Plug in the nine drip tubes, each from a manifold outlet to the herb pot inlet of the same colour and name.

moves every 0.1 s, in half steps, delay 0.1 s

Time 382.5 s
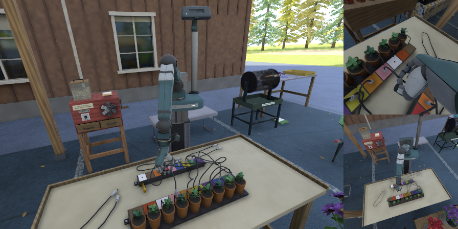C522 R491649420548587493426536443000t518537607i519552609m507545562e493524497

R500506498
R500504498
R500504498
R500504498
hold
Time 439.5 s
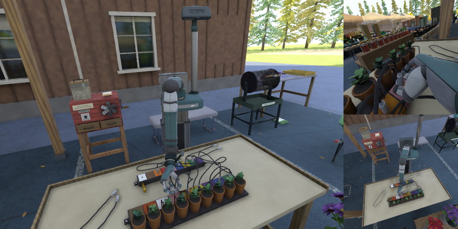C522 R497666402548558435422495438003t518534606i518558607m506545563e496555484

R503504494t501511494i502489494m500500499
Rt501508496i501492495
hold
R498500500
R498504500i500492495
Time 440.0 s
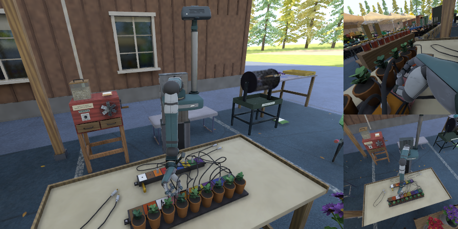C522 R498667401548559435422495437003t518534606i520557607m506545562e496557484

R496508499
R498512502
R498514502
R499510504
R498506508m500500501
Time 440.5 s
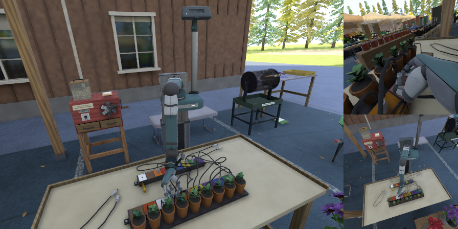C522 R498670401548559435422495438003t519534606i518558607m506545562e496560484

R498508508t501511494i502489494
R499508504t501513493i503487492
R500508502t501515492i504485490
R500504502500500500500t501517490i504483488
Rt501519489i504481487
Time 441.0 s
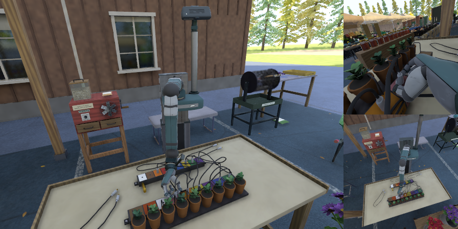C522 R497671402548559435422495438003t520534605i518558607m506545563e496561484

hold
hold
R500506500i504481486
R502512500
R504518503
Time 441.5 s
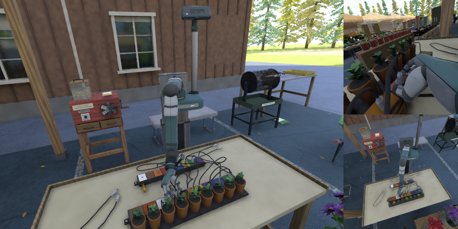C522 R497671402548558435422494438002t520535606i519558607m506545563e496561484

R503522505
R503524507
R500526508t499516491
R500526510
R500528510
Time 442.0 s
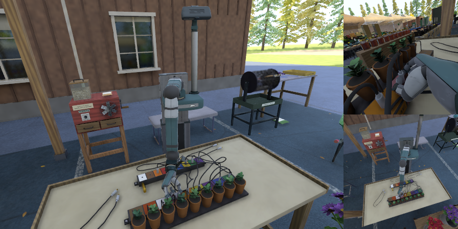C522 R498673401548558434422494437000t521537604i519558607m506545563e496564483

R500516508t500516491i504481488
R498500508
R499496506
hold
hold
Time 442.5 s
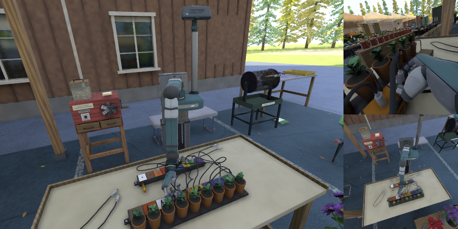C522 R498674401548559435422494437000t520536605i518558608m506545563e496564483

R499500506t500516491i504483488
R497500507t500507496i502491495
R491494513t500499500i500500501
R482486517500504498500t500497500i500502500
R469472523500506498500t500496499i499504499
R457458522500508500500t497487500i498513499m500499504
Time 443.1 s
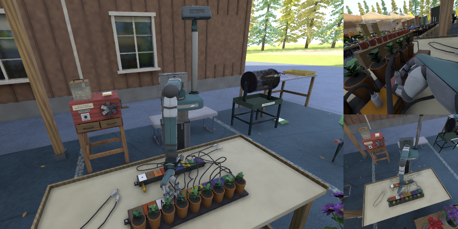C522 R495672404547559434421495439003t520534605i518559609m506545563e495562484

R450446517500508500500t497486502i498516499m500498507
R449436511500510500500t497489502m500498507
R452434505500508500500t498494501m500500506
R461440501500506500500m500500505
R472454497500504500500
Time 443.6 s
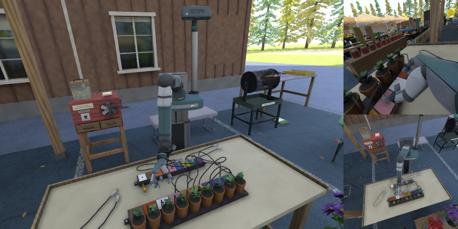C522 R483657407542559431417495445026t517519607i516575607m506543571e489548487

R482468497500504500500m500500502
R490484498
R496496501
hold
hold
R504482503
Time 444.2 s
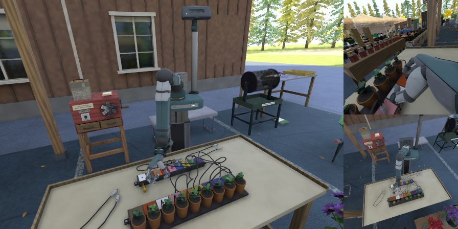C522 R480651406541559430415495447027t517518607i516575607m506543574e487542489

R507460507502498502500
R511428514504496503500
R520406522503494505500
R532406533505492507500
R547424542509488508500
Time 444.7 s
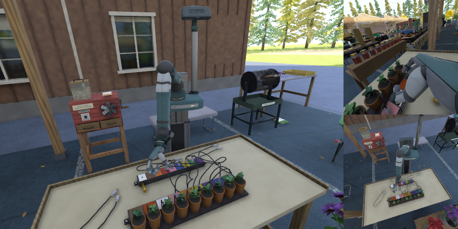C522 R482638409541561432417494445027t517518607i516575607m506543574e489529494

R563452555512482512500
R577478566513478515500
R584492573513474517500
R587498574515472517500
R589498576515472517500
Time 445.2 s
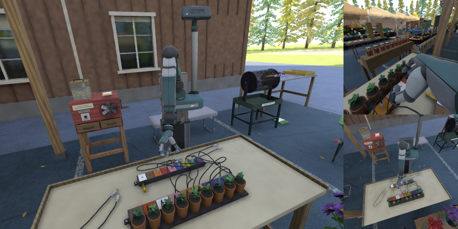C522 R497627425543571445427491432027t517518607i516575607m506543574e497512505

R589500576513470517500
R589500574513468517500
R592500571513466517500
R593498565511464516500
R597498558511462518500
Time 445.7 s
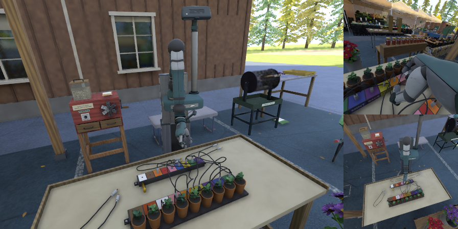C522 R519627445543584466450490414027t517518607i516575607m506543574e507503514

R600500552511460518500
R602500550511458518500
R600500560509458518500
R598498574507456518500
R592500591507454518500
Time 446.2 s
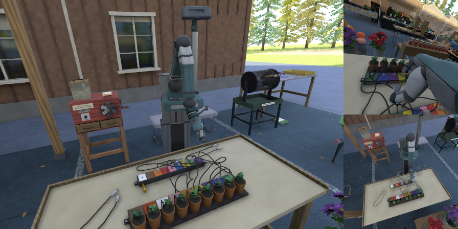C522 R542627461536592487485492401027t517518607i516575607m506543574e517498522

R586502600507454518500
R576516600505456515500
R565534596503458515500
R555560586504462513500
R546584578504466511500
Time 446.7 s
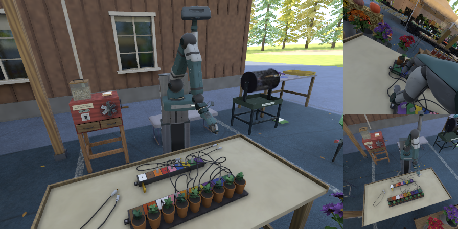C522 R561630485523597503525497403027t517518607i516576607m506543574e526496531

R541598573502470509500
R535604572502470509500
R530604575500470508500
R528602575500468508500
R524598574500468508500
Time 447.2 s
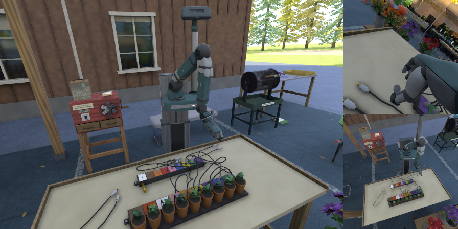C522 R569655504512599509551502414027t517518607i516576607m506543574e548515519

R521590569500472508500
R514570554501478504500
R509544536500486502500
R504522519500492502500
hold
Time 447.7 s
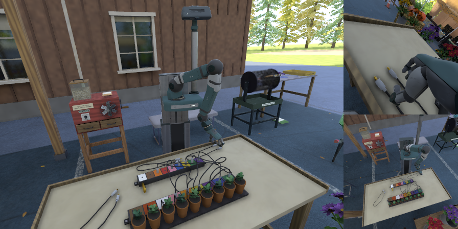C522 R573675519503599511568506427027t517518607i516576607m506543574e565536519

hold
hold
hold
R515506495502502498500t500505499i500495500
R529512487
R529516487502502498500t500505500
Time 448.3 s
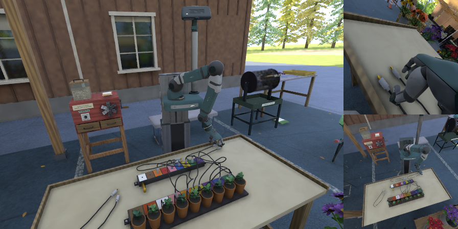C522 R575676520503599511569506428026t517519607i516575607m506543574e566537519

R520518492i500495500
R509522496500502498500
R502522498500504498500i500497500
R501516496502514490500t501503500
R502508492506526481500t501502500
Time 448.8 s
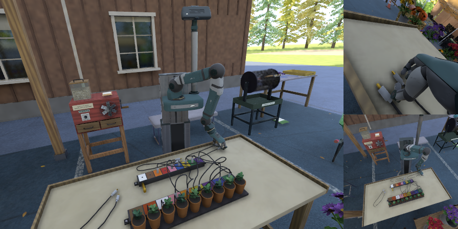C522 R579682518505599513568506427017t516524607i517568607m506543574e568542519

R502504490508536469500t500501499i500497499
R504504489510544461500t500501500i500499500
R503504486512546458500t500501499i500498499
R503504486514544458500t500501500i500501500
R502504488514536462500
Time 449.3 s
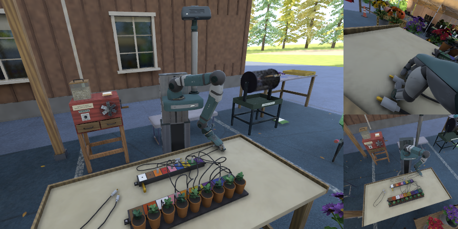C522 R582683515536592514541498409014t517526606i517566607m506543574e569552515

R504504491510526469500i500501501
R501502494505514483500
hold
hold
R500500500500500500500
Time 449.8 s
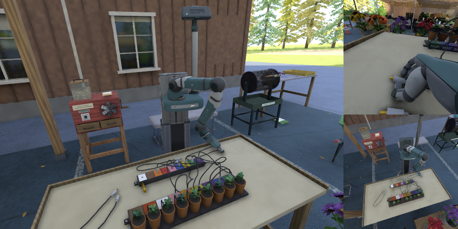C522 R583683513557581511522498402014t517527606i517567608m506543574e569561513

Rt500505500i500495500
R495502503
R493502507i501495500
Rt500498500i501495500
R497502504t500497500i500499500
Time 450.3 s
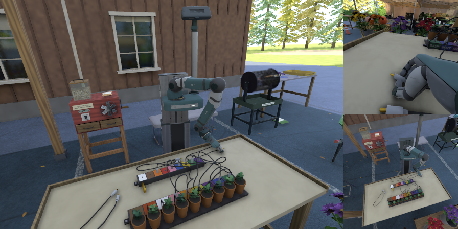C522 R582683514557581511522498402007t517531606i518562608m506543574e569561513

Rt500500499i500497498m500500499
Rt500504499i500496498m500500497
R500502500t500506498i501495497m500500497
Ri501496499m500500497
Rt500504499m500500497
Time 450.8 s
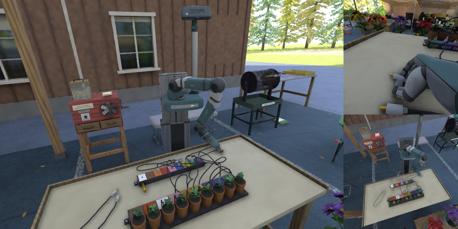C522 R582684514557581511522498402003t518532605i519558606m506543571e569562513

Rt500501500i500498500m500500497
Ri500498500m500500497
Rt500502500m500500497
Ri500497499m500501499
R500502500t500506498i501494497
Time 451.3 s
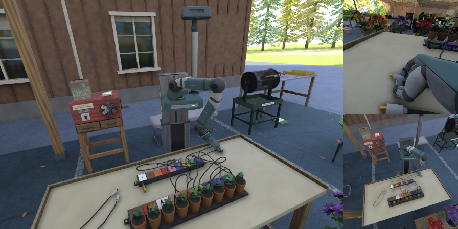C522 R582683514557581511522498402003t518533606i518558607m506544566e569562513

Rt501510495i502490494m500501500
Rt501514493i503486492m500500498
R500500500t501516491i503484490
R500492500t502518490i504483489m500500497
R500482498m500501498
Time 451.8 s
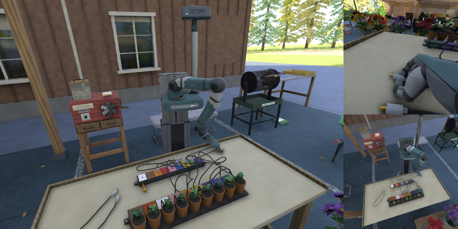C522 R582683514557581511522498402002t518534605i519557607m506544565e569562513

R501464496501504496500t501514493i502486492m500501498
R501446494502508490500t501509495i502490494m500501498
R502426490503512482500t501508496i502491495
R501412484503518474500
R503400476505524462500t501510495i501490494m500500501
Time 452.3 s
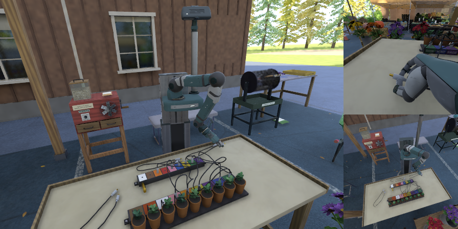C522 R583670512565576508515498401002t518534606i519557608m506546562e568553514

R504394470509528453500t501512494i501488493
R506390467512530447500t502514492i502486491
R507388465511528441500t502516491i503485490
R507388463511526441500t503518489i504483488
R510386461511520443500t503520487i504481486
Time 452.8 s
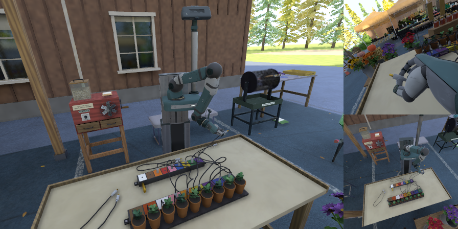C522 R585640504591540494491506401002t518534606i520557608m506546563e562539513

R523384456510516449500i504481487
R537378448508510457500t503521487i505480486
R543372447506506471500
R544364450504504480500
R541360459502502490500
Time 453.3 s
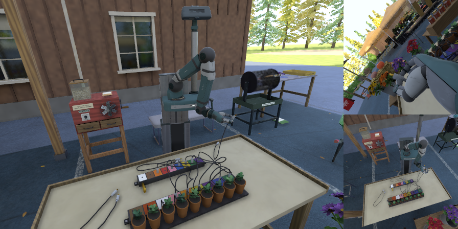C522 R593607491599506486485519403002t518535606i518557608m506546563e552517521

R535354466501500496500t502520488i504481487
R523356478i504480487
R513358486i504481487
R500368498i504480487
R493376505t503520488
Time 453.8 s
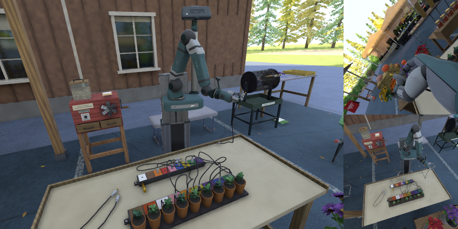C522 R600570485599503486486520403002t518535606i519557608m506546563e526490546

R490388508i504480486
R493400507t503521486i505479485
R495410503t503520488i504481487
R498416502t502516491i503484490m500500499
R498422502t502512494i503488493m500500498
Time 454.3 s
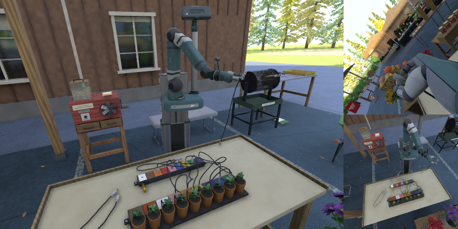C522 R598543486599503486486520403002t518535606i518557608m506546563e503484569

R498426502t501510495i502490494m500500499
R498436502
R498450502m500500501
R500464500
R500476500
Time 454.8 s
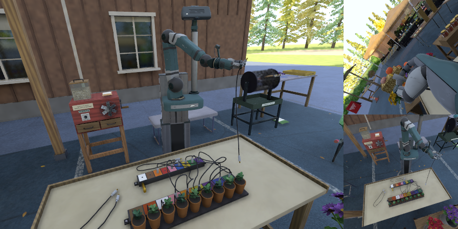C522 R598527487599503486486520403002t518534606i519557608m506546562e494485578

R500488500
hold
hold
hold
hold
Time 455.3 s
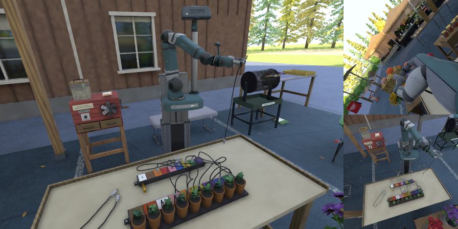C522 R598525487599503486486520403002t518534606i519557608m506546562e493485579

R495496495500502500500
R490490488500504500500
R486484479500506500500
R485480473500508500500
R481474464500510500500
